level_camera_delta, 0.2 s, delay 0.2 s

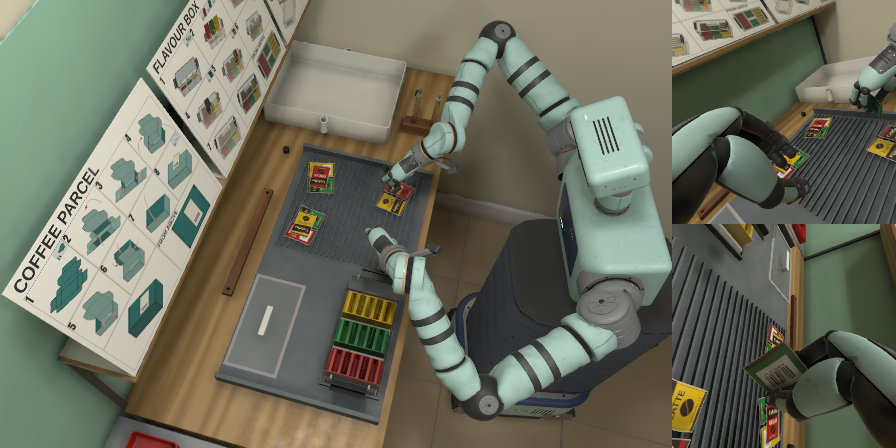R 175 1191 871, -27 91 32, -80 -3 -59, 0, tips 13 35 104, 18 45 105, 3 46 105. L 136 1105 636, 15 88 45, 70 23 -68, 22, tips 13 -22 104, 18 -57 105, 3 -57 106. Base. Camera 1343, 2 85 52, 100 -2 0

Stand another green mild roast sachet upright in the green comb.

R501454475528442507500t502515493i498491496m500496498 L500456547525531496501t500500500i500500500m500500500 B500500500
